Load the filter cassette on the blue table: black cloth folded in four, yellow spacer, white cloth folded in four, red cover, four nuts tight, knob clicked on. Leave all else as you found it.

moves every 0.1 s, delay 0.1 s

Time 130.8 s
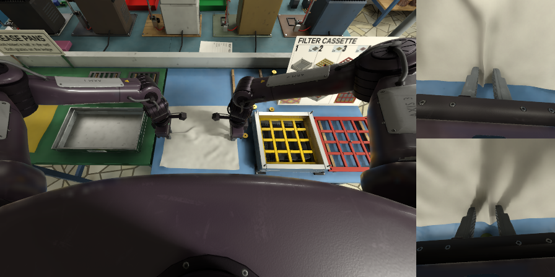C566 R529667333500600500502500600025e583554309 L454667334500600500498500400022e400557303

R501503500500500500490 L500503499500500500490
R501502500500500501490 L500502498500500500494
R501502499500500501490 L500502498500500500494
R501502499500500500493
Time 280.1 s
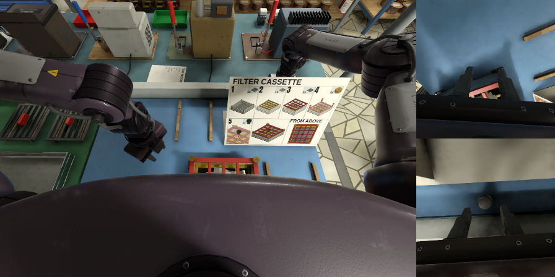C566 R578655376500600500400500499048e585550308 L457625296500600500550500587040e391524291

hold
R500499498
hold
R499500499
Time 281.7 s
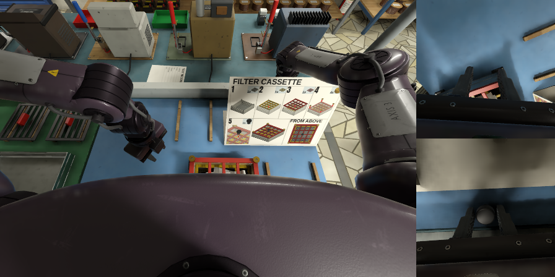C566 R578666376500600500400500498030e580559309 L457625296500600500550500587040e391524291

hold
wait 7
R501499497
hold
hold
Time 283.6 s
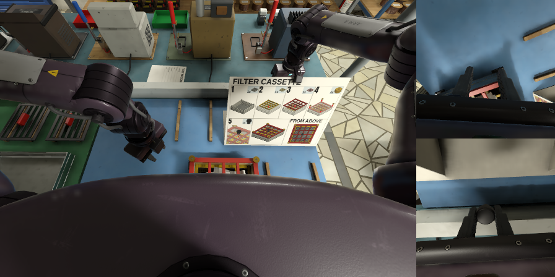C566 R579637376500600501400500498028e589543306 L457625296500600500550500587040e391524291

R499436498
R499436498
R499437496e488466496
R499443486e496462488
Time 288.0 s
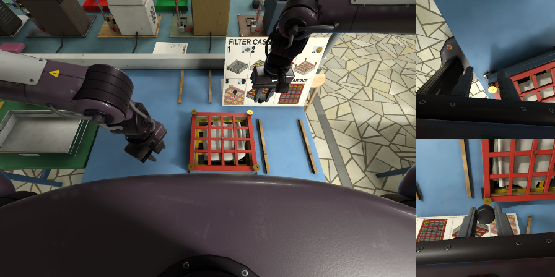C566 R545616341500600500400500498028e598520294 L457625296500600500550500587040e392524291

R458529469
R458529469
R459528470e471514520
R462527472e470513518
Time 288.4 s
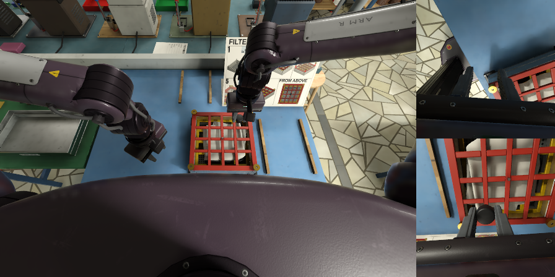C566 R526629328500600500400500498028e590527303 L457625297500600500550500587040e392524291

R471521478
R480513485
R491506492
hold
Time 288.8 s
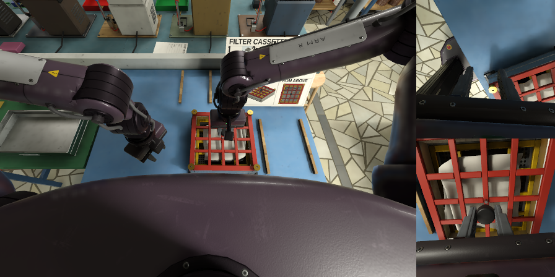C566 R515637320500600500400500498028e579532309 L457625297500600500550500587040e392524291

hold
hold
hold
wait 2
R501500500
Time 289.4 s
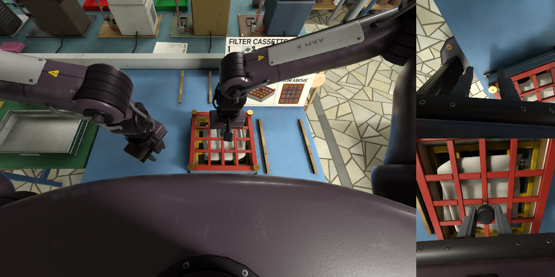C566 R515638320500600500400500498028e578532309 L457625297500600500550500587040e392524291

hold
hold
R501499499
hold
R501504499
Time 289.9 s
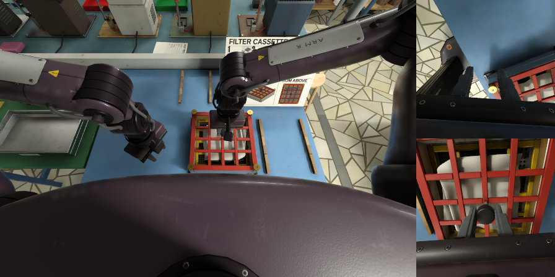C566 R515638321500600500400500498028e578532309 L457625297500600500550500587040e392524291

R501512500
R501516501
R502515501
R501512500
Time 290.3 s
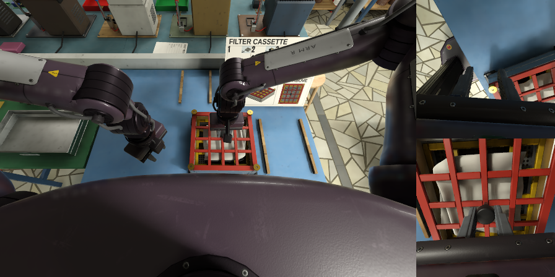C566 R515643321500600500400500498028e578535310 L457625297500600500550500587040e392524291

R500510499
R501507498
R501503499
hold
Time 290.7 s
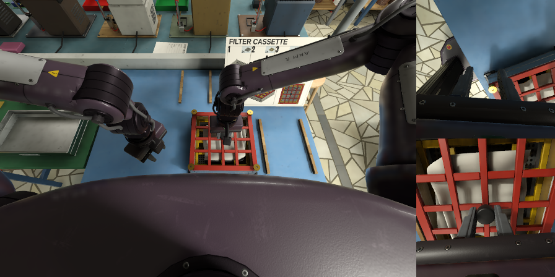C566 R515647321500600501400500498028e577538311 L457625297500600500550500587040e392524291

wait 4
R502499498
hold
hold
R502504498
R502509498
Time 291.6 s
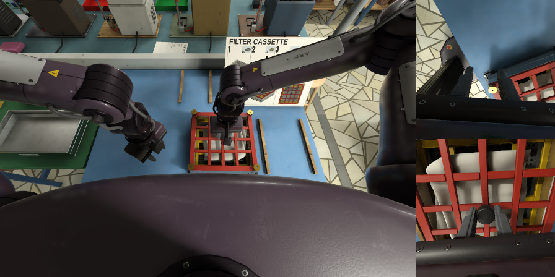C566 R515647321500600501400500498028e577538310 L457625296500600500550500587040e392524291

R502512498
R502513498
hold
hold
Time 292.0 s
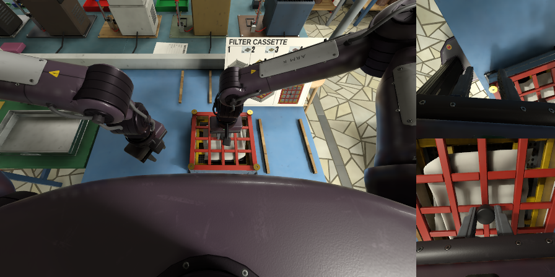C566 R515649322500600501400500498028e577540312 L457625297500600500550500587040e392524292

hold
R503513497
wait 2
R502509497
R502504497
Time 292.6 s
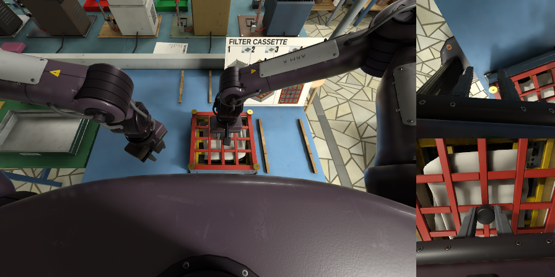C566 R515649323500600501400500498028e577539312 L457626297500600500550500587040e392524292

R502500497
R502497497
R502496497
hold
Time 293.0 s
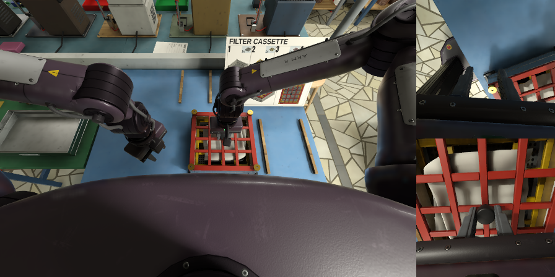C566 R515648321500600501400500498028e577539310 L457625297500600500550500587040e392524291

hold
hold
hold
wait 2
R501497499
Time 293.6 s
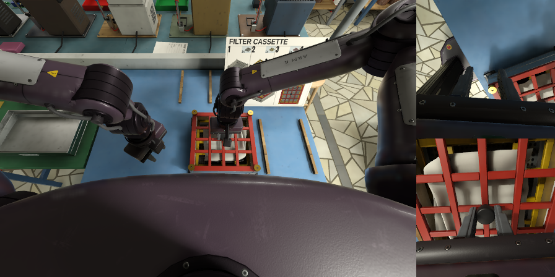C566 R515649321500600501400500498028e577539310 L457625296500600500550500587040e392524290

R501498499500500500516
R501499499
hold
hold
hold
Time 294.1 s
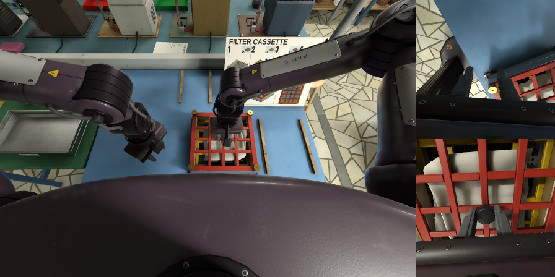C566 R515649321500600501400500498028e577539311 L457625296500600500550500587040e392524291

hold
R501498499
R501488499e499492499
R501477498500500500516e503484497
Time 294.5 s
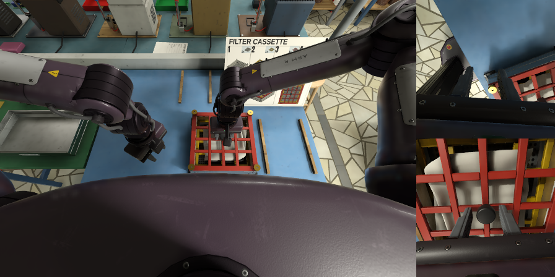C566 R515648321500600501400500498044e577539311 L457625297500600500550500587040e392524291

R506469497
R513465495
R526466492
R538470488
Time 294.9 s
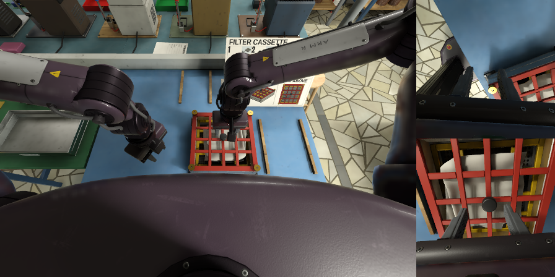C566 R518636320500600501400500498060e582531308 L457626296500600500550500587040e392524291

R544474487
R545478487e541488468
R535484489
R523489492
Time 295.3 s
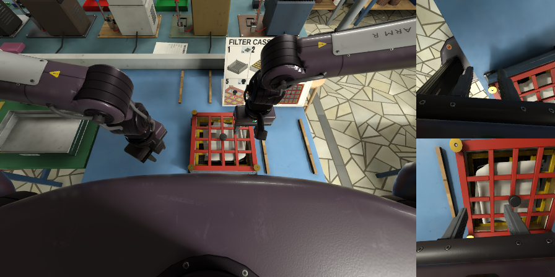C566 R535625315499600501400499498060e600525295 L457626297500600500550500587040e391524291

R511495495
R503498498
hold
hold
